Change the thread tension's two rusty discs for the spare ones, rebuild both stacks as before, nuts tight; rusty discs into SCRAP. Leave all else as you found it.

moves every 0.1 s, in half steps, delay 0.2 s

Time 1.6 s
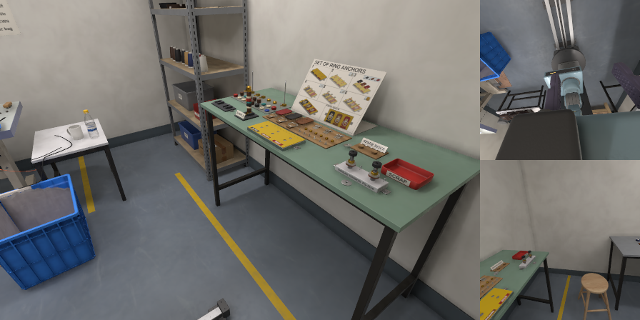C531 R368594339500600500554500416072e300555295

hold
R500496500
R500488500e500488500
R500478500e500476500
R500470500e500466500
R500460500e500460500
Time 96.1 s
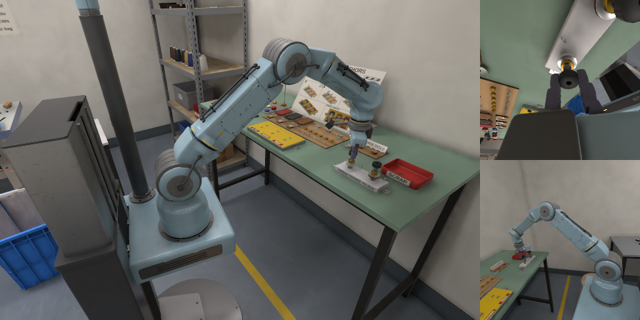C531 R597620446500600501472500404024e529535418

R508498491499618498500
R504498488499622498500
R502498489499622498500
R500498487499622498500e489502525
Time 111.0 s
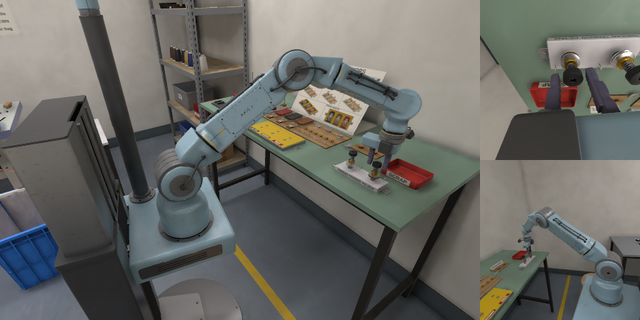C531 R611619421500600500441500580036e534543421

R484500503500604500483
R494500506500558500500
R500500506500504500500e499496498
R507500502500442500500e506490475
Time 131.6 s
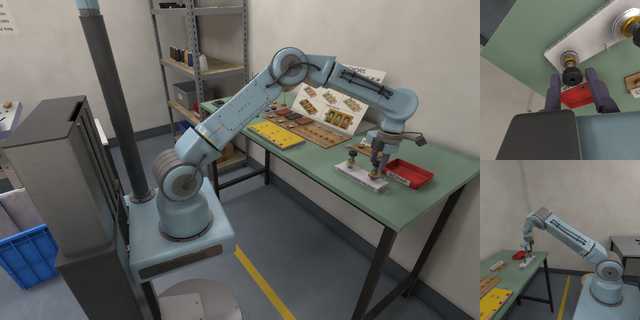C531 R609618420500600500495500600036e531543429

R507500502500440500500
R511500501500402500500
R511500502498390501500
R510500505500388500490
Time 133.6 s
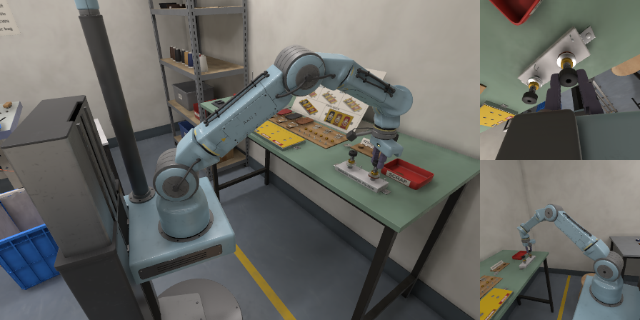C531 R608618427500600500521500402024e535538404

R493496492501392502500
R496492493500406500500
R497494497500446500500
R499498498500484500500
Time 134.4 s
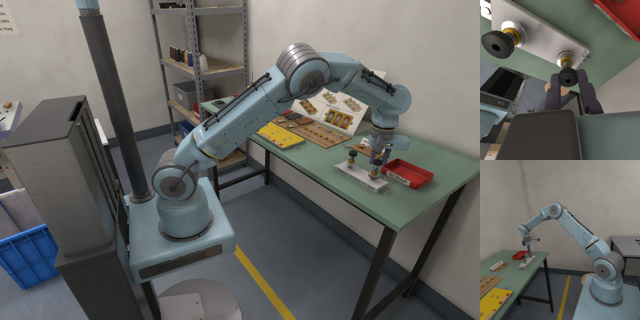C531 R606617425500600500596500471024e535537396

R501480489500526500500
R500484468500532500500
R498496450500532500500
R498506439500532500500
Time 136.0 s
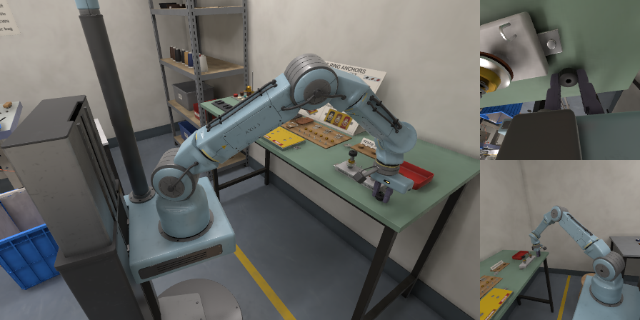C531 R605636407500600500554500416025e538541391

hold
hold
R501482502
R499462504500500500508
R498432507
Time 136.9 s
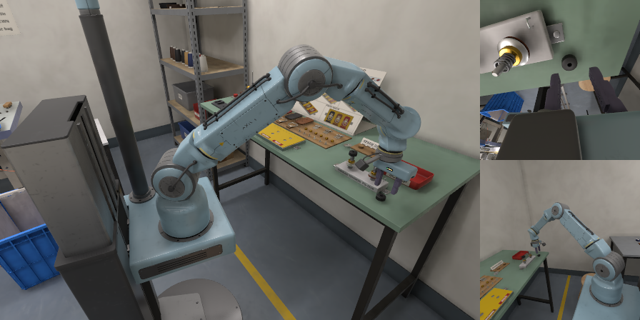C531 R605623409500600500554500416041e534536392

R504486579
R504530566
R504558541
R502560518
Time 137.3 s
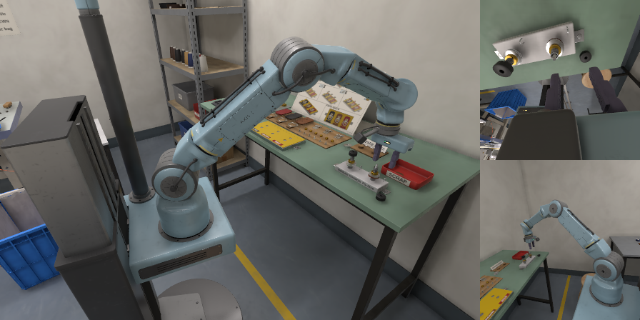C531 R606612423500600500554500416041e532534399

R500542506
R498522501
hold
hold
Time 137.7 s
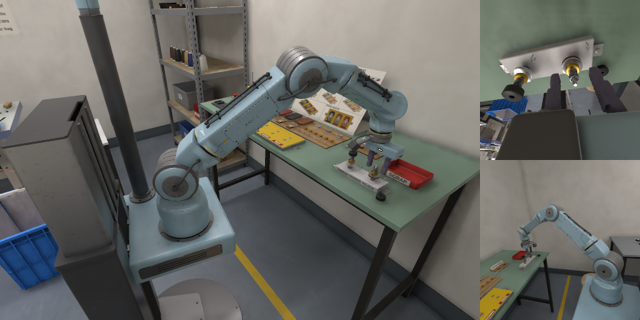C531 R606622429500600500554500416041e536539403

hold
R502514499
R501526497499500498495
R503522497
R501506497500500500500
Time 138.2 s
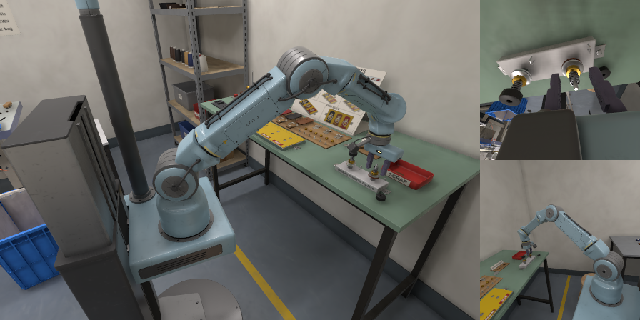C531 R606624429500600500554500416041e536540403

R501500497
hold
R500500500500500500495
hold
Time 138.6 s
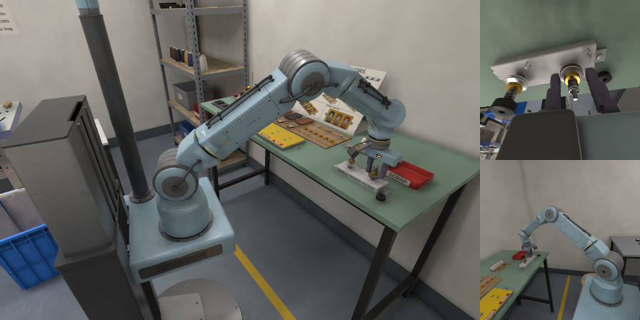C531 R606627428500600500554500416036e537541403

R500500500500500500495
hold
hold
R500486500
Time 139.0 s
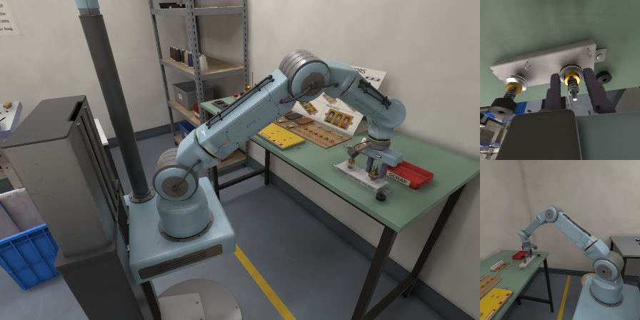C531 R606627428500600500554500416033e537541403

R500470500
R500454500
R500448500
R500456500
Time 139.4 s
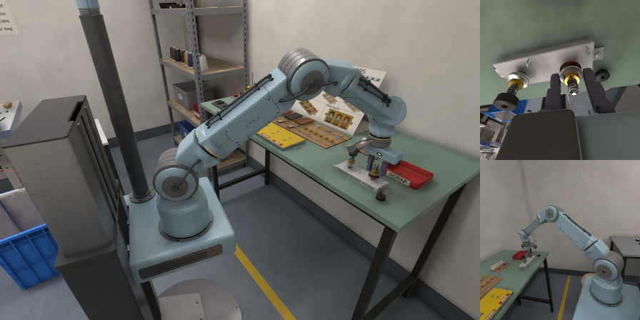C531 R606624428500600500554500416033e536539403

R500470500
R500486500
R500494500
hold
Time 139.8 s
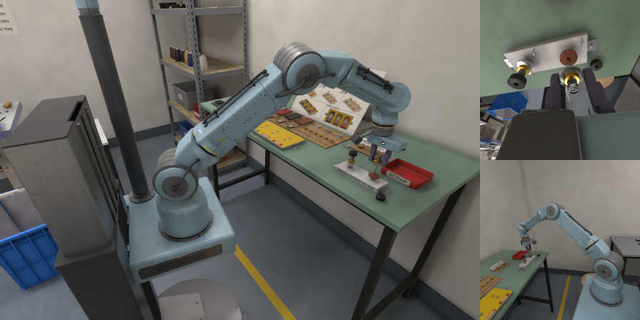C531 R606616428500600500554500416033e534536403

hold
R494496496
R486490490
R475492481
R468498475
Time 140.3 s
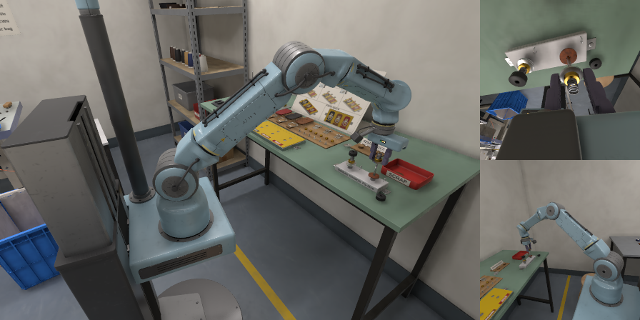C531 R606614428500600500554500416033e533536402

R465506472
R464516474
R471532476e491490480
R476548481
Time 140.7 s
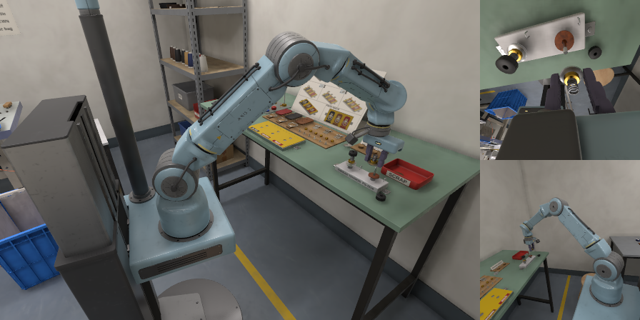C531 R601613424500600500554500416033e529530399

R483560487
R489564493
R494558496
R497550499
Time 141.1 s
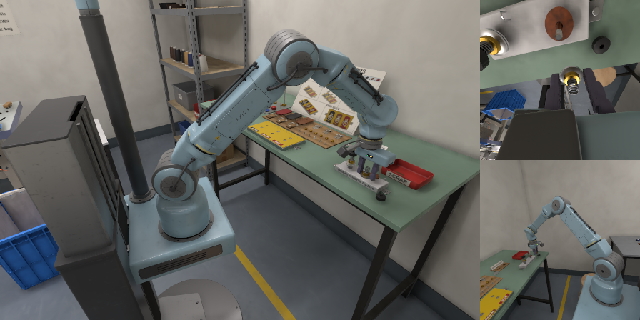C531 R595622419500600500554500416033e528530396

R500538500
R500528500
R499516498
R500510500500500500510
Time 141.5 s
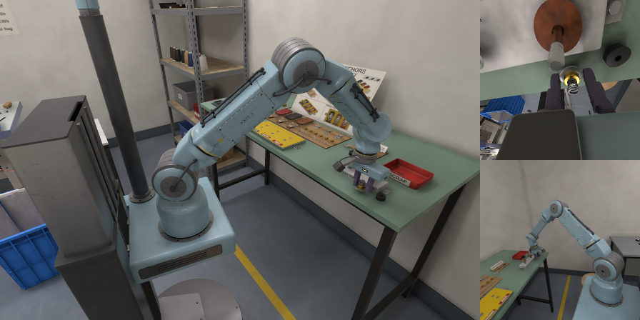C531 R594634419500600500554500416033e532534396

R500504500500500500505
hold
hold
hold
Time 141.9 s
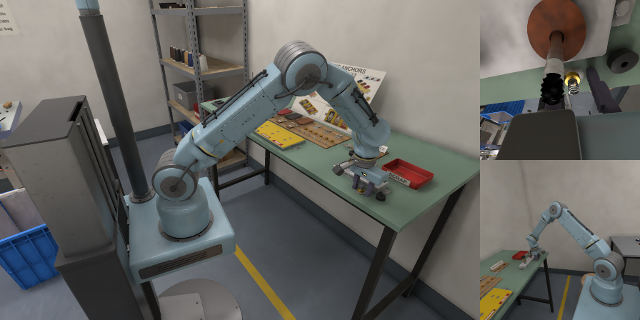C531 R594637419500600500554500416039e533535397

hold
R498490501
R499480503
R499466503
R501450502500500500504
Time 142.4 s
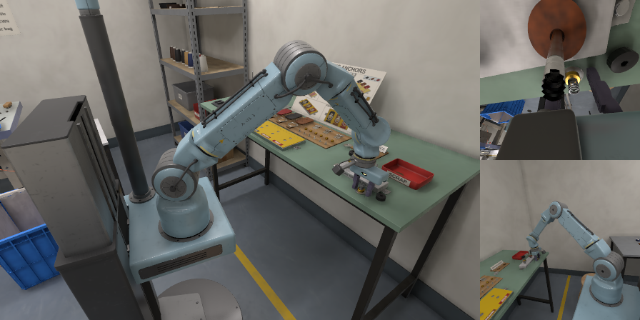C531 R593636419500600500554500416038e533535397

R503426503
R506410506
R518408515
R529420524
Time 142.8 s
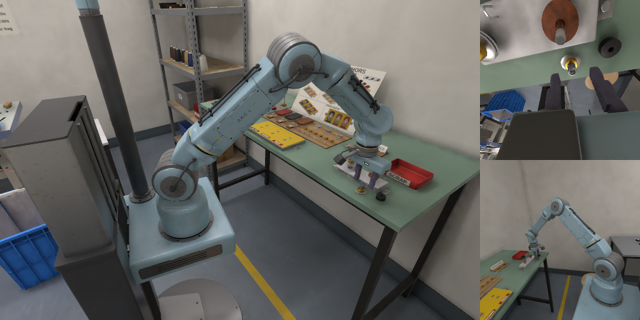C531 R593625419500600500554500416042e529530396

R541454533
R548488536
R541530533
R529560524
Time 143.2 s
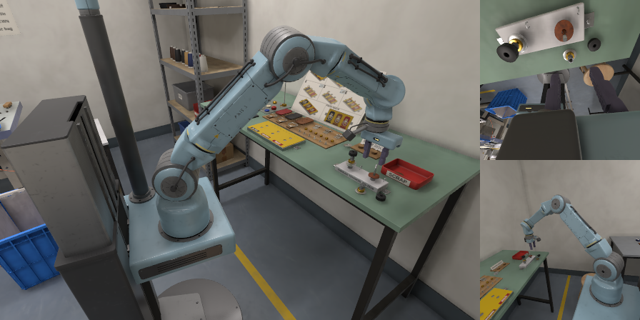C531 R599609424500600500554500416042e527528399

R517576511
R506576504
R500558500
R500538500500500500494
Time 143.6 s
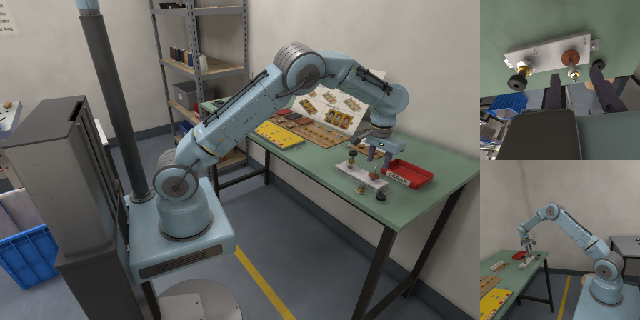C531 R606619429500600500554500416042e535538403

R501520497
R503506497
R502498495
hold
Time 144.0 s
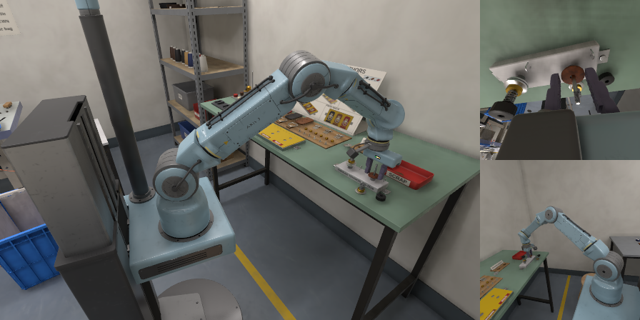C531 R606628429500600500554500416036e538541403

hold
R500500500500500500494
hold
hold
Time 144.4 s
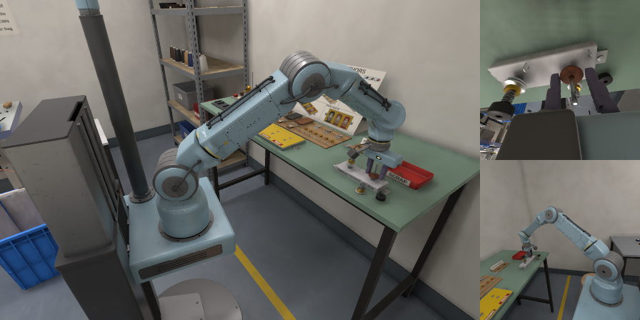C531 R606628428500600500554500416036e538541403

R500500500500500500494
hold
hold
hold
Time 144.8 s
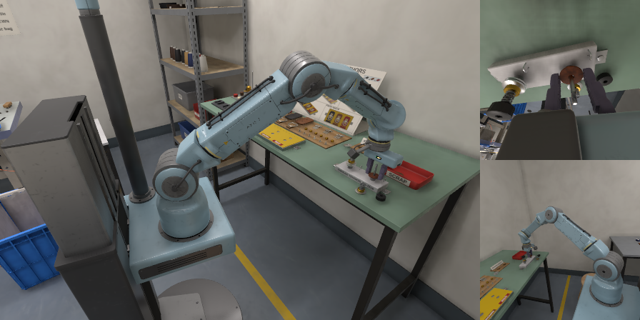C531 R606628428500600500554500416033e538541403

hold
R500480500
R500458500
R500438500
R503434503501500497500
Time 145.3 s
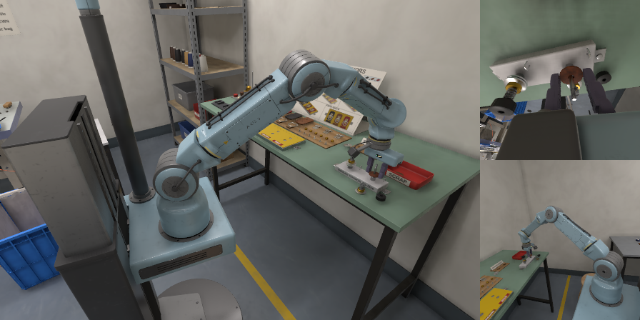C531 R606626428500600500554500416033e537541403

R521446506504500492500
R544466512508500487500
R572490520510500486500
R593498523511500483500
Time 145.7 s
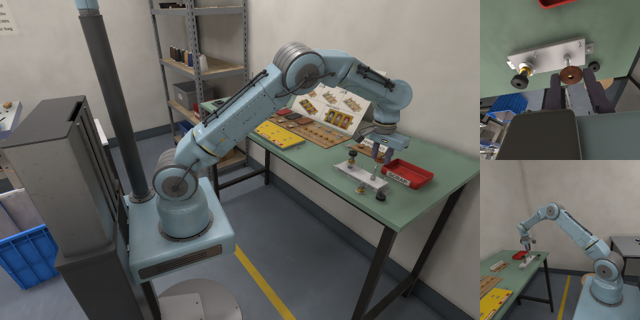C531 R609613429504600502554500416033e534537403

R597508524511500483500
R588514523509500484500
R581528521509500484500
R567548517509500484500
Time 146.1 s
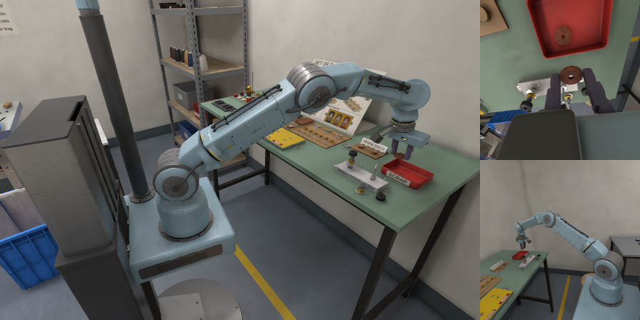C531 R626613433514599509554500416033e542548404

R548558511511500483500
R525548506511500482500
R509530501509500484500
hold
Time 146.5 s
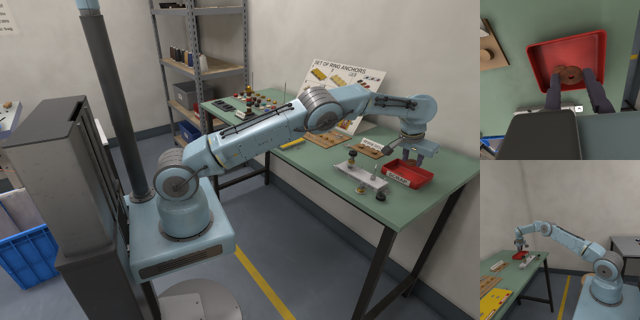C531 R641623437526595517554500416033e550564406

hold
R500500500
hold
R503510501
R508526506
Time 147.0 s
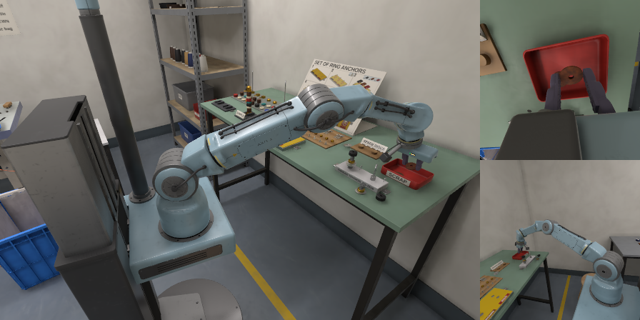C531 R641626437531593520554500416033e549562403

R511540509
R513540508
R510530505500500500510
R505514502500500500505
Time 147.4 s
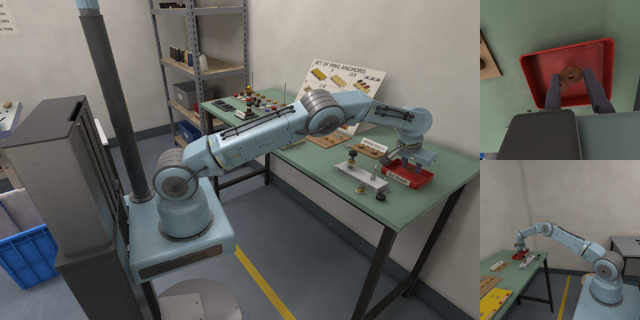C531 R643631438531593520554500416033e551566405

R501502502
hold
hold
hold
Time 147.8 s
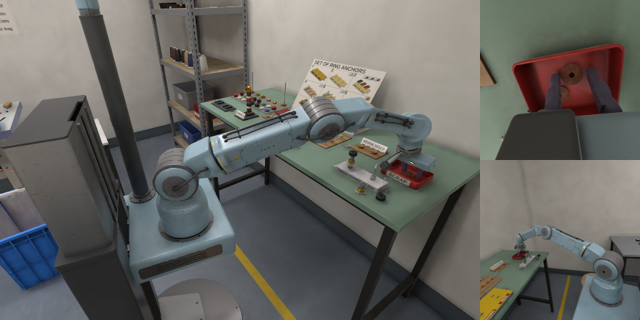C531 R644634439531593520554500416038e552570405

R496490499
R491480499e494478489
R488466496e490468484
R485458494500498500504
R482454508498480501500
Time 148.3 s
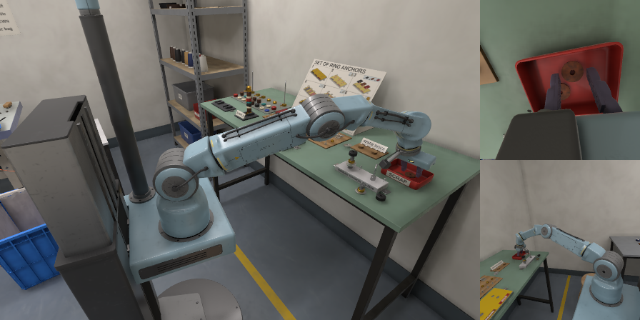C531 R644633439531593520554500416038e551568405

R476458527497460503500
R464474557497452503500
R451488578497450503500
R443498592496450501500
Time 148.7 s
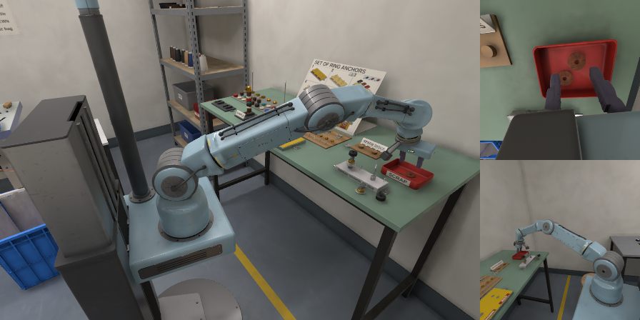C531 R639623441527593523566499425042e549562403

R443500592496452501500
R439500595496450501500
R439500595496450501500
R441500592497452499500
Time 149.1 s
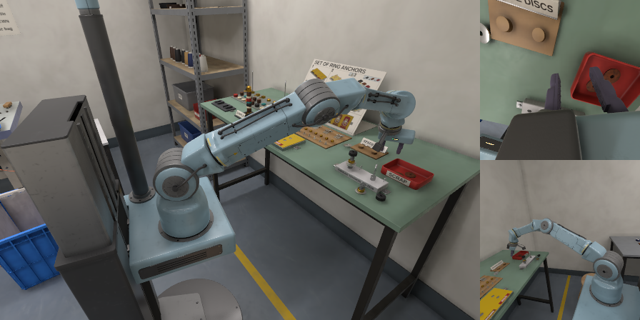C531 R628622459516594528589498454042e547559409

R439502593497452499500
R448508581496452499500
R458514567496450499500
R472522541497450499500
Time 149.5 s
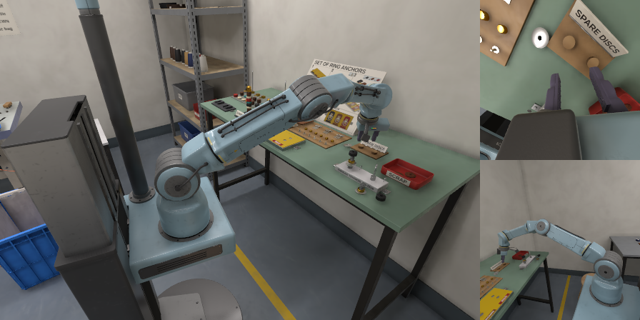C531 R615622479506595530599497489042e545560419

R484524520497454499500
R496518506498472501500
R499506503
hold
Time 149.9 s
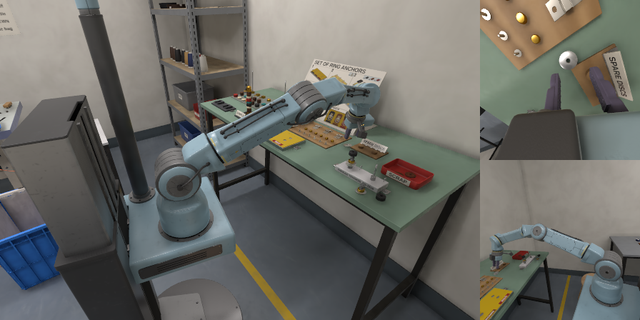C531 R608626489496596528597496525042e545566426

hold
R497508503495500498500
R494520508492500494500
R495532510489500493500
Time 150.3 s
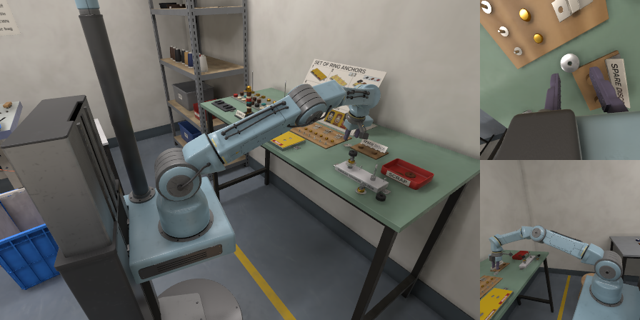C531 R608627490495596527595497530042e546568427

R498538507489500493500
R500534506492500496500
R500524506497500499495
R503512503
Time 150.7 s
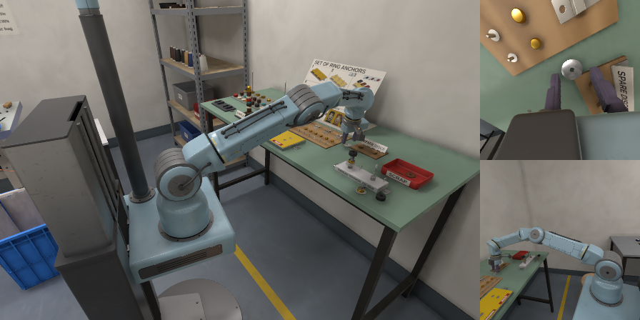C531 R607633491499598520595495530042e545569431

R504502501
hold
hold
R500500500500502500491
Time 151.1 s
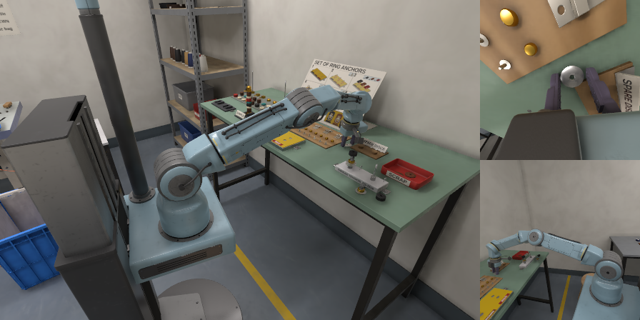C531 R607636492500598519595495530037e545572432

hold
hold
hold
R502500499500498500496
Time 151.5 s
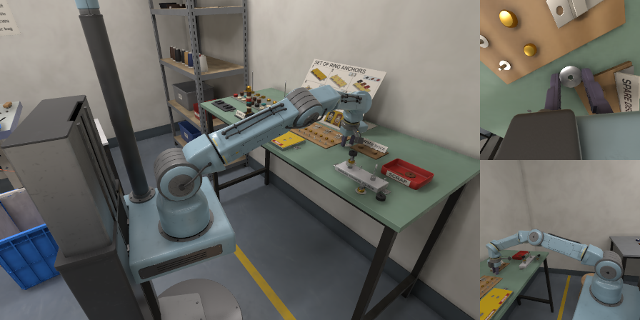C531 R608636492500598519595495529031e545572432

hold
hold
hold
R498492501
